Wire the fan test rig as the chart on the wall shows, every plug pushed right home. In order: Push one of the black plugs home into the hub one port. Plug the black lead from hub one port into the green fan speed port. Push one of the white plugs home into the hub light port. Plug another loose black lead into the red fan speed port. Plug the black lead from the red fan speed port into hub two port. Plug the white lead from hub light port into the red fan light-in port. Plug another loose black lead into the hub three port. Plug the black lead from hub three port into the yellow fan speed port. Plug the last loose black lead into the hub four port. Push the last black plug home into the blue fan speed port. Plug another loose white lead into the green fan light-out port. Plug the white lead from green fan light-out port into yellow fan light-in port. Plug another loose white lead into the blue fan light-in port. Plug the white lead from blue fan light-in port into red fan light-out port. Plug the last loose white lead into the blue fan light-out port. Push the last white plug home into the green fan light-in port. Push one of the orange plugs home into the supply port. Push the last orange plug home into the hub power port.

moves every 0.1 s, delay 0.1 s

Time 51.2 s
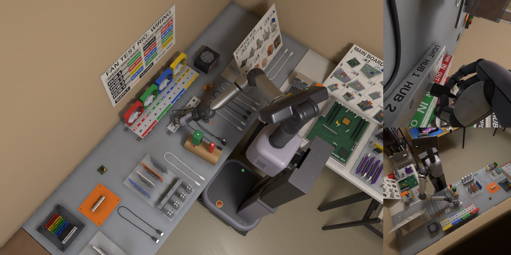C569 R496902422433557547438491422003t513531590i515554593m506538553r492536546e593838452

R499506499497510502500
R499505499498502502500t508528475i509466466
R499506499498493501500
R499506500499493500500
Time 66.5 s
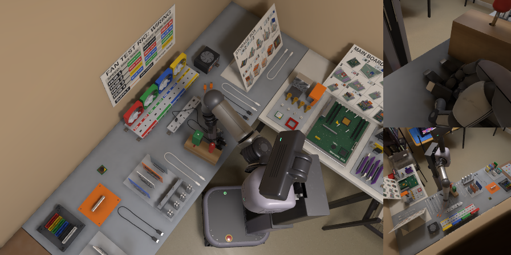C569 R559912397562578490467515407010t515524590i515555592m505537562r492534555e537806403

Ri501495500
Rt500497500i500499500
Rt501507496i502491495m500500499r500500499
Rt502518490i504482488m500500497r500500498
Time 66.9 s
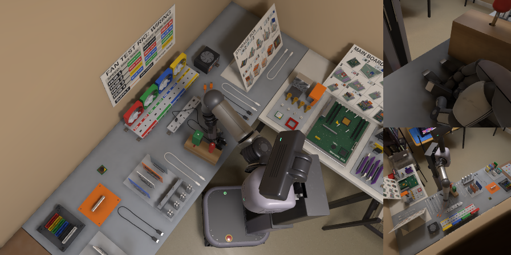C569 R559912397562578490467515407006t515525590i515551592m505536562r492534555e537806403

Ri503484490
Ri503486492m500500497r500500498
Rt502518489i503483489m500500497r500500498
Rt503519488i504482488r500500498
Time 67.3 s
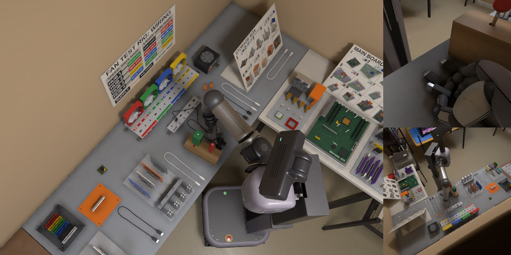C569 R559912397562578490467515407001t515529590i516548590m505537559r492534553e537806403

R500500499t503521487i505481487m500500497r500500498
Rt503522485i504480485r500500498
R500501499t503524483i505478483m500500498r500500498
Rt504527479i506476479m500500498r500500498
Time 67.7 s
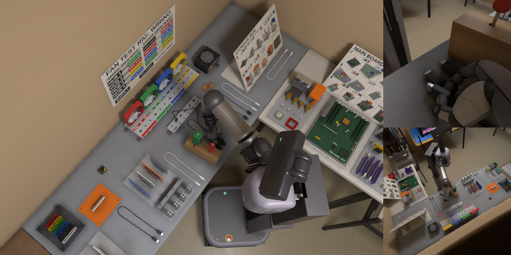C569 R558912396562578490467515407000t515529591i516547591m505537556r492534550e537805403

Rt505529475i507474475r500501498
Rt506531471i508472471m500501498
Rr500501499
R500502499t505531471r500501499
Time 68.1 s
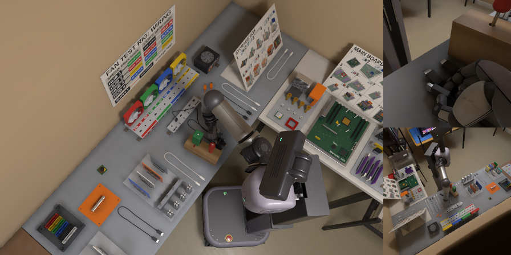C569 R558912397562578490467515407000t516530591i516548591m505537553r492535548e537806403

Rt505531470
hold
R500502499
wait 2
R500495501e497498497
R500488503
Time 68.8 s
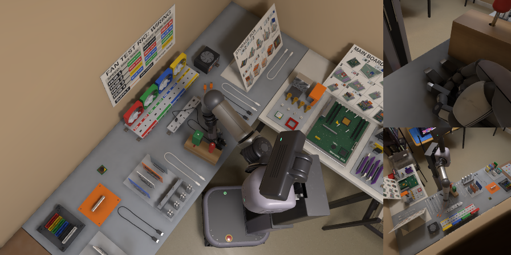C569 R559912397562578490467515407000t516530591i516548591m505538553r492536547e537806403

R499480504i509470470
R500476504
R500482503
R500490502
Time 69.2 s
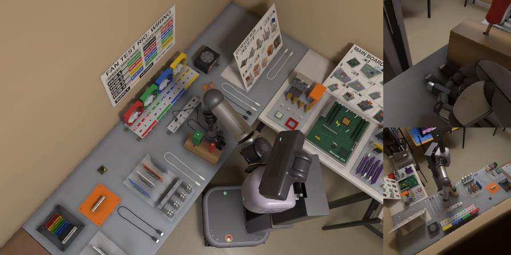C569 R558906398562578491467515407000t515532591i515550592m505538553r492536547e536801402

hold
R500498500
hold
hold
R499489500501503503500
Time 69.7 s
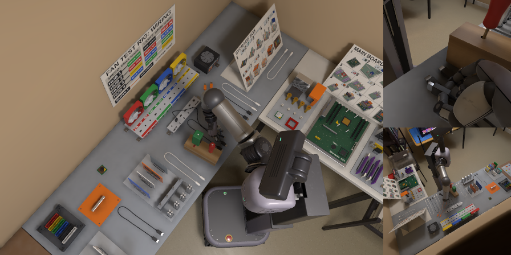C569 R558905399562578490467515407000t515532591i515550592m505538553r492536547e536799401

R496476501502507506500
R493459502503512511500
R491446503504515514500e524442491
R489435503506518516500e529434483
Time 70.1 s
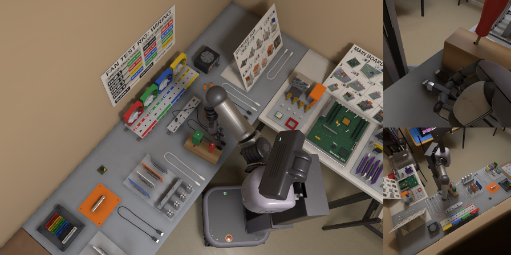C569 R557898399557582488460515409000t515532591i515550592m505538553r492536547e539792401

R487429504508521517500e532431473
R482429505512523517500e534433464
R476435506516524516500e524441453
R466450508521523511500e506456444
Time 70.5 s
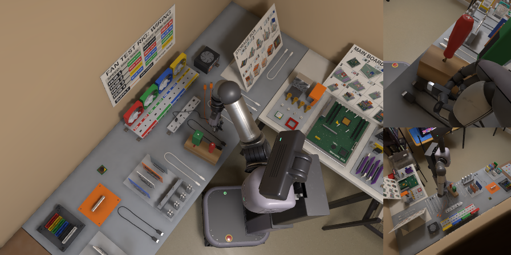C569 R552877401537592486438514422000t515532591i515550592m505538553r492536547e549769393

R456466510525522505500e491472442
R447482512528521498500
R442492514530520493500
R439498515530519490500
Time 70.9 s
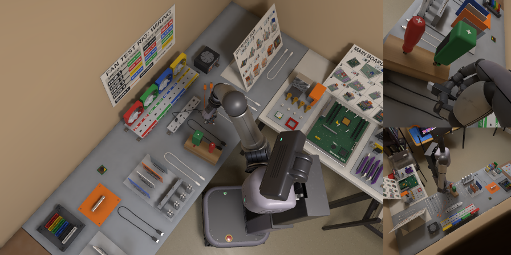C569 R539863406529596504420527446000t515532591i515550592m505538553r492536547e548757374

R435500515529518489500
R431501515526518495500
R429502516524518502500
R433501516521518513500
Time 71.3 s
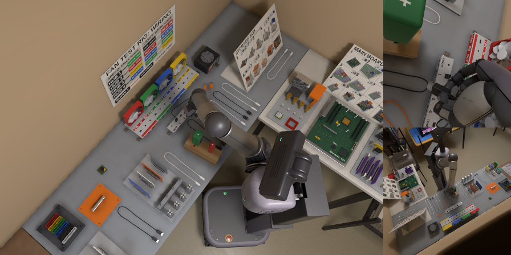C569 R521862412543587524417549474000t515532591i515550592m505538553r492536547e532764356

R439500516519517521500e488515490
R444499516520517525500e495506500
R448498515520517525500e500500511
R459501513519516520500e508491532
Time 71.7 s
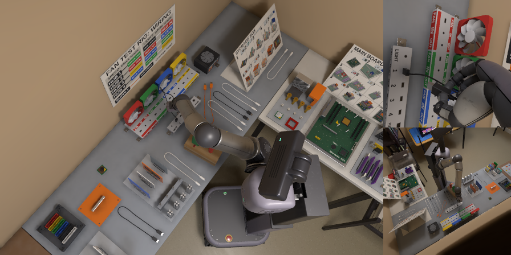C569 R496863420536585539407537506000t515532591i515550592m505538553r492536547e526771350

R467503510517514516500e517487556
R471503508515513513500e512494553
R468510508517514512500e494516531
R465525508521518510500e470544504
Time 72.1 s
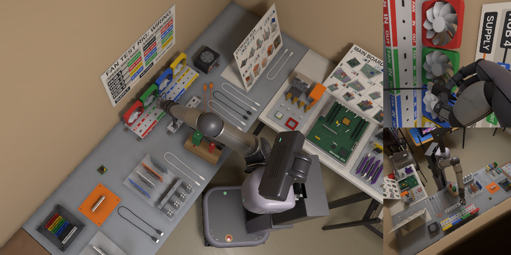C569 R483865425528582551405515528000t515532591i515550592m505538553r492536547e529769363

R467545506522520506500
R473562504520520501500
R482567503516518498500
R490563503513515496500
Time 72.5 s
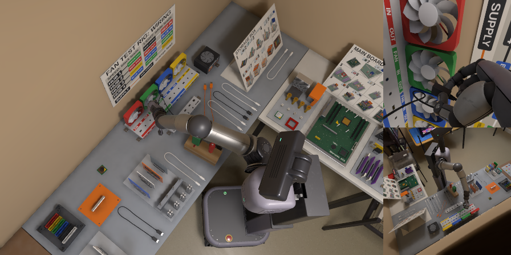C569 R472876428534570562413499549000t515532591i515550592m505538553r492536547e518787364

R494550502510512496500
R497537500507509497500
R498523500504506498500
hold
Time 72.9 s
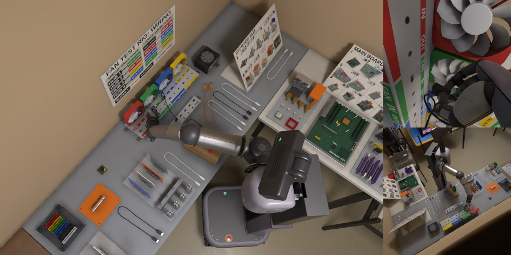C569 R469895429548560564422496562000t515532591i515550592m505538553r492536547e513812365

hold
R501500499
hold
hold
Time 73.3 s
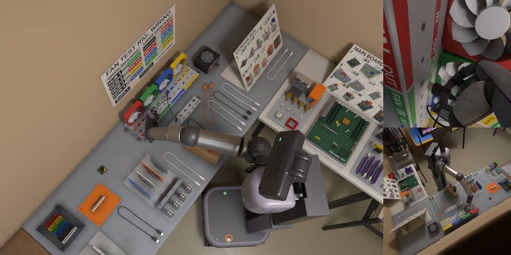C569 R469898429550559563424496564000t515532591i515550592m505538553r492536547e514817366

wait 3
R501497500
hold
hold
R501499499
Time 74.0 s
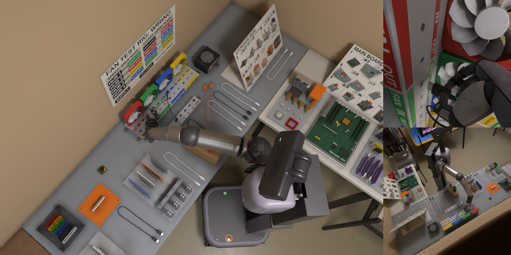C569 R469897429550559564423496564000t515532591i515550592m505538553r492536547e514817366

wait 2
R501501498501499499500
R502503497502498499500
R502505497502498499500
R502505498
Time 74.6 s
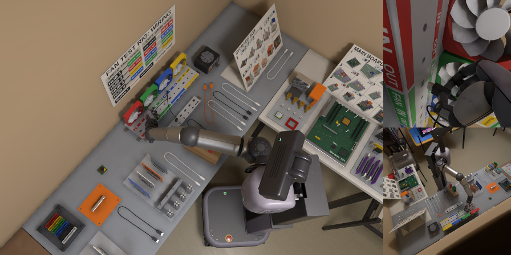C569 R469898429550558564423496563000t515532591i515550592m505538553r492536547e513817366

R501504499
R501502500
R501501501t506529470i509468468
R501501501
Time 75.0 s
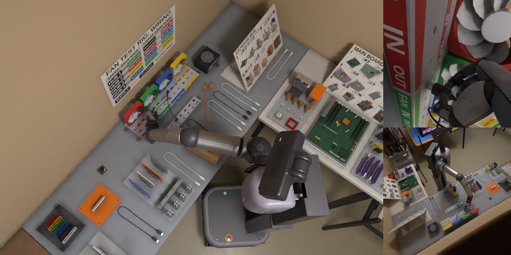C569 R469900429549557566422496563000t515532591i515550592m505538553r492536547e514819365

R501501500
hold
R501502499
R500502499
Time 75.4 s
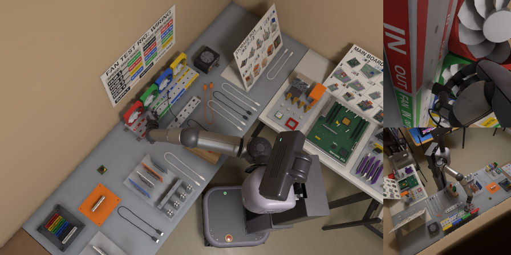C569 R469900429549557566422496563000t516533590i515551592m505538553r492536547e514820365

R500502499t505528472i509467467
hold
hold
hold
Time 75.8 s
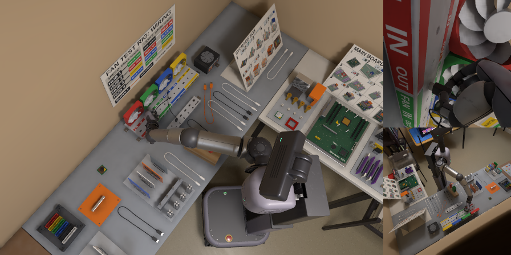C569 R469900429549557566422495563000t516534590i515552592m505538553r492536547e514820365

hold
hold
hold
hold
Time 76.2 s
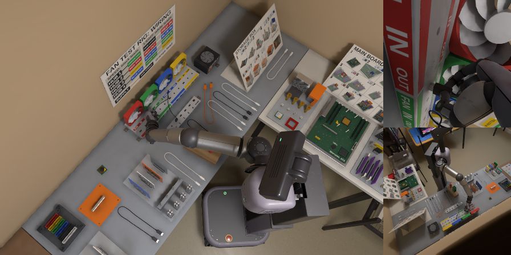C569 R469901429549557566422495563000t515535590i515553593m505538553r492536547e514820365

hold
hold
hold
hold
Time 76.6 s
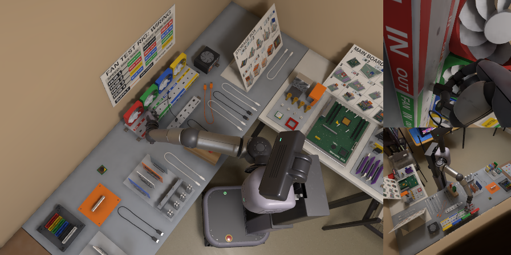C569 R469901429549557566422495563000t514535590i515553593m505538553r492536547e514821366

R501501500501499502500
R500501500502498503500
R500501500502498503500
R501501500502498502500
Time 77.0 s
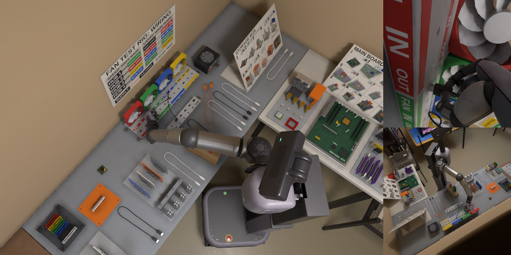C569 R469901429547557567421493562000t514535589i515553593m505538553r492536547e514821365

R502503500502495502500
R503504499502493503500
R502506499503500504500
R501506499503507504500
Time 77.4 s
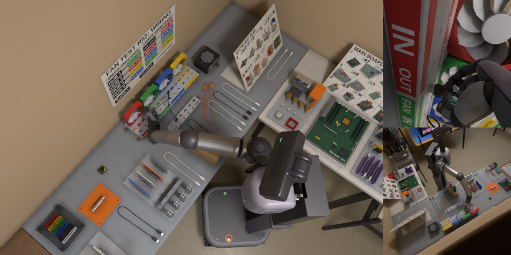C569 R469901429542557571419489557000t513536589i515554593m505538553r492536547e513820363

R501507499502503503500
R502506500501494502500e499501489
R502506500501493501500t509524477e499499491
R502505500501498501500e500503495
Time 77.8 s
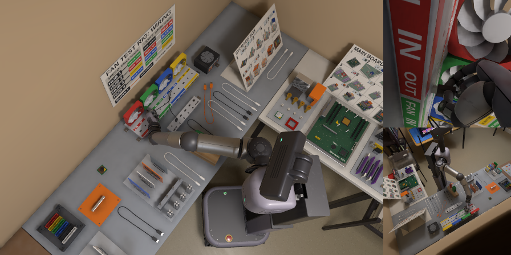C569 R469902429540557572419484557000t512538586i515555593m505538553r492536547e513823362

R501505500500502500500t508523480e501505501
Re501505501
hold
hold
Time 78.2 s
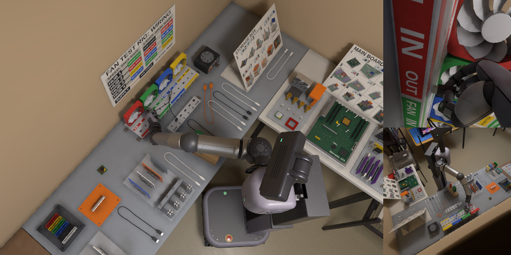C569 R469902429540556572420483557000t512538586i515555593m505538553r492536547e513823361

hold
R502505500500496502500
R503505500500493505500
R503506501500490506500
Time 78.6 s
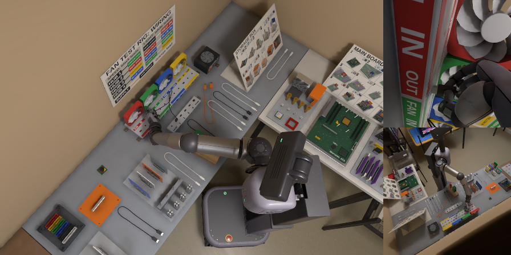C569 R469902429537557573419482555000t512538586i514555593m505538553r492536547e513823361

R503506501500492505500
R502506500500499503500
R501506500499508502500
R500506500499514500500
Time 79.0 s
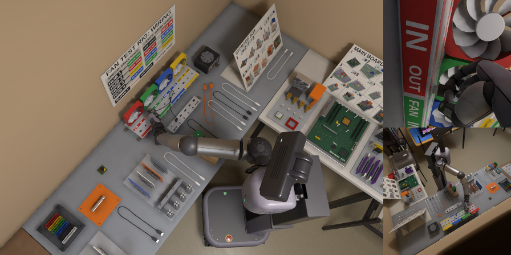C569 R469903429529558576417476550000t512538586i514555593m505538553r492536548e512821357

R499505500498517500500
R500505501499515499500
R500505501499510499500
R501506501500500499500
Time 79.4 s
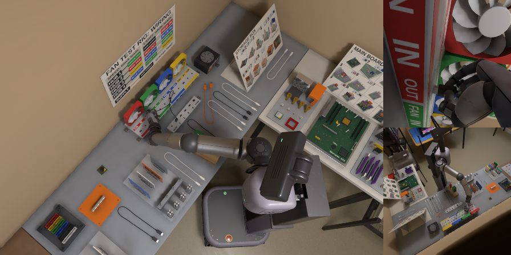C569 R469903429541559570426476563000t511538586i514555593m505538553r492536547e513824361

R502506501500491499500
R502506501500490499500
hold
hold
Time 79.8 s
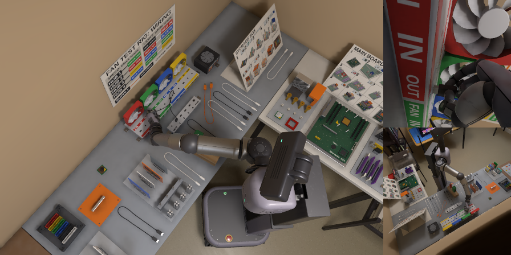C569 R469903429536559573422476558000t512539585i514556593m505538553r492536547e513823360

hold
hold
R500503501498499496500
R499501501498498492500
R499499501497498490500
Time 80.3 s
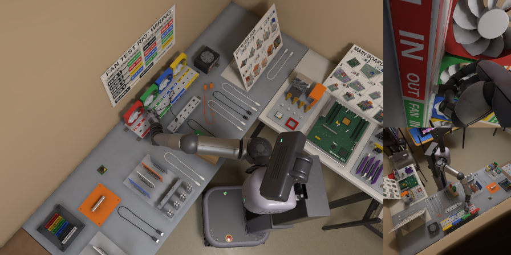C569 R469903429536559573421477557000t512539585i514556593m505538553r492536547e513823360

R499498501497498490500
R499498501498499493500
hold
R500499500500500498500
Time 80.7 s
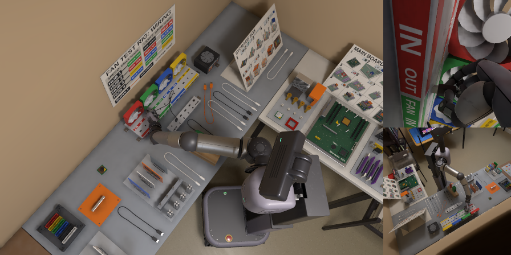C569 R469902429540558571418487556000t512538586i515556593m505538553r492536547e513821362

hold
hold
hold
R502499499501499504500
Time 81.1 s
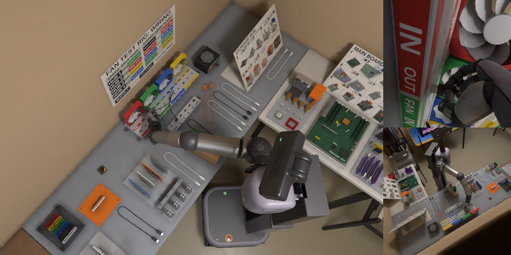C569 R469902429541557571418489556000t512538586i515555593m505538553r492536547e513820362

R502500500501499507500
R503500500502498510500e499501487
R503500500502498511500
R503500500502497511500
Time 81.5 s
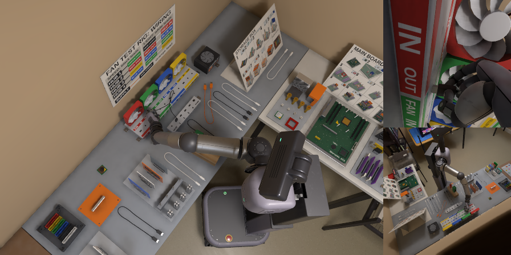C569 R469902429535559573418482554000t512538586i515556593m505538553r492536547e513820360

R503500500501498511500
R502500499501498508500
hold
hold
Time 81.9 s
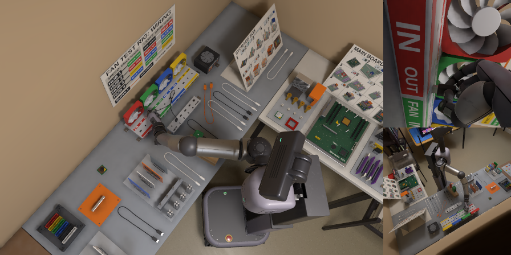C569 R470902429527561575419472552000t512538586i515556593m505538553r492536547e512821356

hold
hold
R501499500500499500500
R501500500500498500500
R501500500500497500500
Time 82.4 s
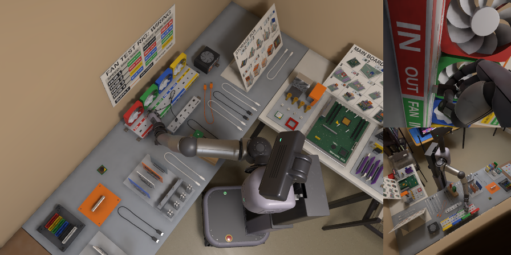C569 R470902429526561575419471551000t513538586i515556593m505538553r492536547e512821356

R501501500501497500500
R501501500500499500500
R500502500500501500500
R500502500500501500500
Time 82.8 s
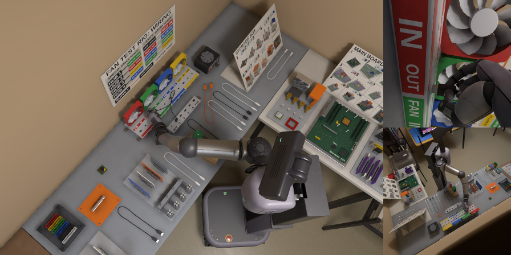C569 R470902429524561576418471549000t512538586i515556593m505538553r492536547e512821355

R501503500500499500500
R501503500500499500500
R501503500500500499500
R501503500500501499500
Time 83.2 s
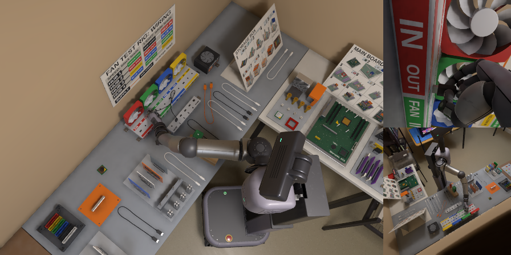C569 R470902429523561576418470549000t512538586i515556593m505538553r492536547e512821355

hold
hold
hold
R501501500
hold
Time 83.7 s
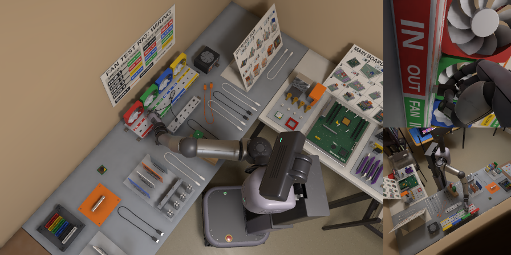C569 R470903429524560576418471549000t512538586i515556593m505538553r492536547e512821355

R500500500500498500500
R501501499500496500500
R501501499500495500500
hold
R501501499500503500500
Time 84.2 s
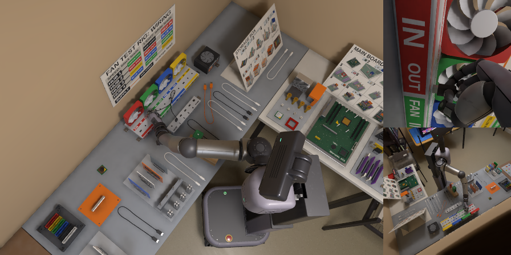C569 R470903429522560577416471547000t512538586i515556593m505538553r492536547e512821355

R501501499500509500500
R501501500500511500500
hold
R501501501500499499500
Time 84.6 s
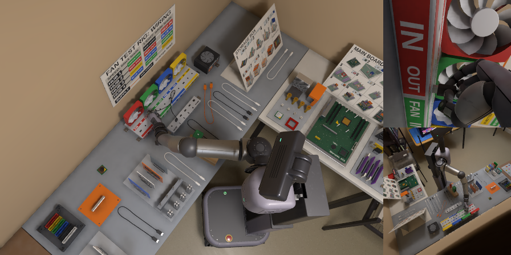C569 R470903429526560575420470551000t512538586i515556593m505538553r492536547e512821356

R502501502500491499500
R502501502500489500500e500501489
R501501501
R499501501500502500500
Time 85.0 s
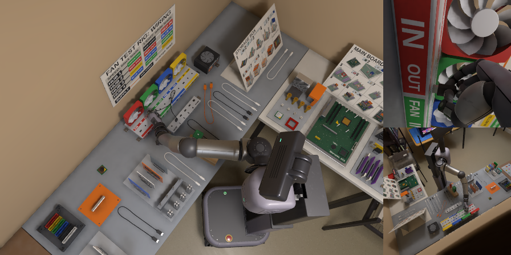C569 R470903429522560577417471547000t512538586i515556593m505538553r492536547e512821355

R498501500500509500500
R499501499500511500500
hold
R500502499500501499500
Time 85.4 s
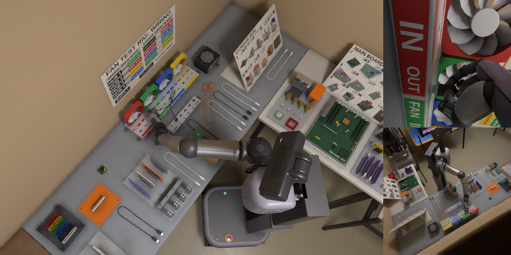C569 R470903429526560575419470551000t512538585i515556593m505538553r492536547e512822355

R501502500500496499500
R502503500500495500500
hold
hold
